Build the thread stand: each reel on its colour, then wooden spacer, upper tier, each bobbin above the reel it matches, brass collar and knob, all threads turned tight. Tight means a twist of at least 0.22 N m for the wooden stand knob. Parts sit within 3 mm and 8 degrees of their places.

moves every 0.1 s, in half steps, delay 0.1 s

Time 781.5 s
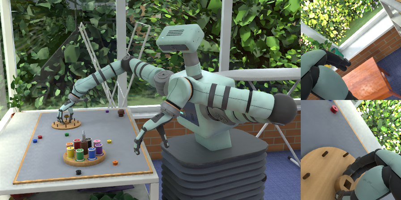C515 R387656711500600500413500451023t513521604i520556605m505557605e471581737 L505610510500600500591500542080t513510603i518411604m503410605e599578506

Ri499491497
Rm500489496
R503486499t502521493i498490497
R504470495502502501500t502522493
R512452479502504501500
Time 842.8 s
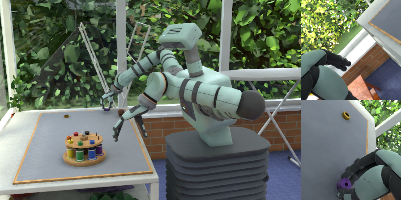C515 R434653767500600500400500507014t512524605i521551606m506551605e519572770 L487610535500600500597500525080t513510603i518411604m503410605e579578514

R507466398500494500500t502510497i499493498e504502501
R508470395498494499500t502511497
R508472395498496499500t502512497
R508474395498496499500
R508474395498496499500
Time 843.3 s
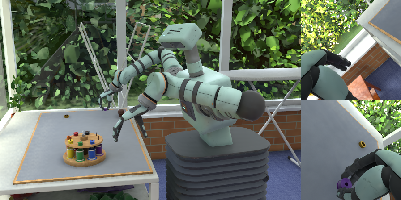C515 R435645739500600500400500503013t513525605i521551606m505550605e520571770 L487611534500600500597500525080t513510603i518411604m503410605e579578514

R510474395500496500500i498492498
R510476395500496500500
R510478395498496499500
R510478395498496499500
R510478395498496499500
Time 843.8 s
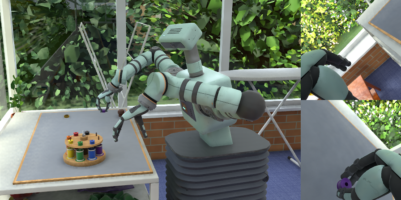C515 R438639709500600500400500499013t513525605i521551606m505550605e507573767 L487611534500600500597500525080t513510603i518411604m503410605e579578514

R510480395500494500500e416506457
R511480393
R512480396498496499500
R512482396498496499500
R513482394497496501500
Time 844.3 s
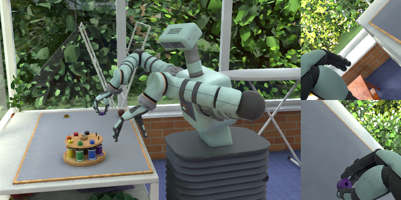C515 R440634679501600500400501495013t513525605i521551606m505550605e484575754 L487611534500600500597500525080t513510603i518411604m503410605e579578514

R513482394497496501500e429492408
R512482396500496500500e439484399
R514484397500494500500
R515486395
R514486397498496499500
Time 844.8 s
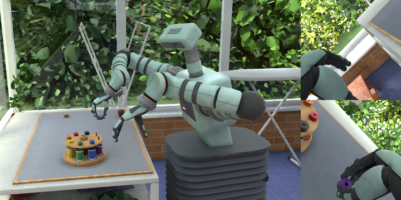C515 R443630650500600500400500491013t513525605i521551606m505550605e466572729 L487611534500600500597500525080t513510603i518411604m503410605e579578514

R514486397498494499500
R514488397
R514492397497496501500
R514496397497494501500
R513500400497494501500
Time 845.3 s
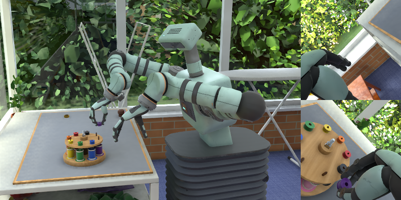C515 R447628620501600500401501487013t513525605i521551606m505550605e460570699 L487611534500600500597500525080t513510603i518411604m503410605e579578514

R510506419497494501500i498491496m500497499
R508514450
R504512476498496499500
hold
hold
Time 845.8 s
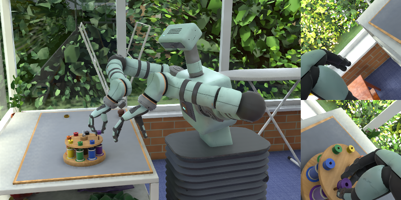C515 R449631603501600500401501483013t513525605i521550605m505550605e461573681 L487611534500600500597500525080t513510603i518411604m503410605e579578514

R501498504499500502500
hold
hold
R499500502
R497504503
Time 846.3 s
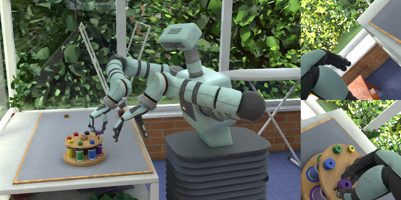C515 R448631603500600500402500483013t513525605i521550605m505550605e461573681 L487611534500600500597500525080t513510603i518411604m503410605e579578514

R499508504
R501512503
R504514501
R501514503
R502512501
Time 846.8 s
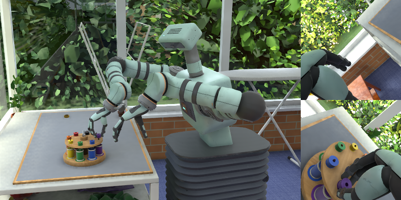C515 R448635603500600500401500483013t513525605i521550605m505550605e461575681 L487611534500600500597500525080t513510603i518411604m503410605e579578514

R502510501
R502504501
hold
hold
Re498510499
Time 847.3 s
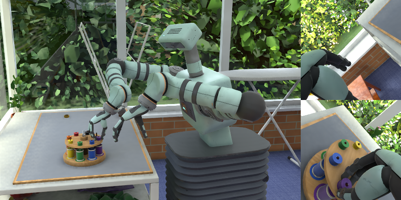C515 R448637603500600500401500483013t513525605i521550605m505550605e460577680 L487611534500600500597500525080t513510603i518411604m503410605e579578514

Re493536502
R501498503e489558507
Re490570503
Re493572502
Re498550499
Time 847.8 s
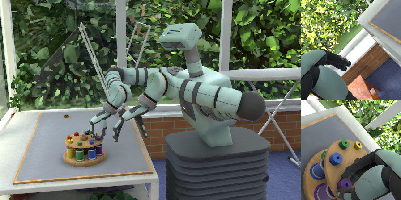C515 R448637603500600500402500483013t513525605i521550605m505550605e458587681 L487611534500600500597500525080t513510603i518411604m503410605e579578514

hold
hold
hold
hold
Rt501509497i498494498m500498499
R501496503t500503499i499498499m500499500
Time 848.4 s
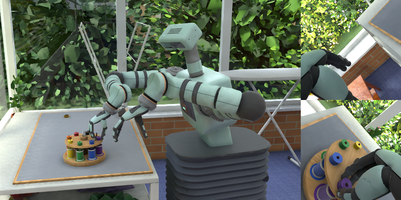C515 R448637603500600500401500483013t513525605i521550605m505550605e458593681 L487611534500600500597500525080t513510603i518411604m503410605e579578514

Rt500499500i500501500m500501500
Rt500499500m500502500
Rt500498500i500502500m500502500
R501494503t500498500i500502500m500503500
R501482503500502500500t501495500i500507500m500506500
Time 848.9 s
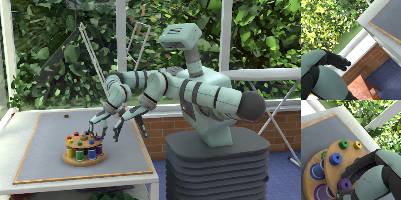C515 R448637603500600500401500483018t512522605i521552606m505552605e458593681 L487611534500600500597500525080t513510603i518411604m503410605e579578514

R498468510500506500500i500508500m500507500
R488460538500514500500
R478458566500524500500t500499500i499503500
R469464586500526500500
R467474597500524500500t500499500i499501500m500502500
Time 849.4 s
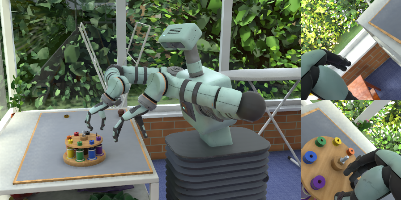C515 R444629613500600500400500496030t513518605i520560606m505560605e457586687 L487611534500600500597500525080t513510603i518411604m503410605e579578514

R470482602500524500500e499484578
R471488602502524501500i500501500e503490580
R474492606503522499500e508492584
R479494605501522498500e513494581
R483494606502522501500
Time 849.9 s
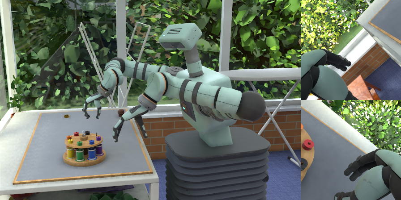C515 R436625641500600499402500518032t513517605i520561606m505561605e458580710 L487611534500600500597500525080t513510603i518411604m503410605e579578514

R485496607502520501500
R488498609501520498500
R493500608501522498500
R495502607502522501500
R500502606502520501500
